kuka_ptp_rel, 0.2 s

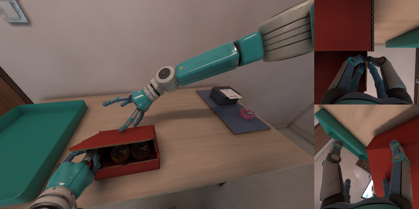R joints 56 37 -83 79 -49 23 19, 470 -27 925, 10 82 -57, -99 16 6, 126, tips 0 -73 123, 72 0 123, 0 72 123, -73 0 123. L joints 14 29 -71 107 -44 -60 38, 382 87 888, 88 -23 -41, -10 76 -64, 3, tips 0 8 123, 8 0 123, 0 -8 123, -8 0 123. Torso joints 592. Base. Head -23 38. Camera 155 -34 1199, 73 -31 -61, -39 -92 0

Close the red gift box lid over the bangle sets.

R: PTP_REL {A1 0.15, A2 0.05, A3 0.02, A4 -0.02, A5 0.06, A6 0.10, A7 0.06}
L: GRIP(2.5)
L: SET_thumb({thumb_x 0.0, thumb_y 11.5, thumb_z 6.0})
L: SET_index({index_x 12.5, index_y -3.0, index_z 7.5})
L: SET_middle({middle_x 1.0, middle_y -12.0, middle_z 7.0})
L: SET_ring({ring_x -11.1, ring_y -3.0, ring_z 6.1})
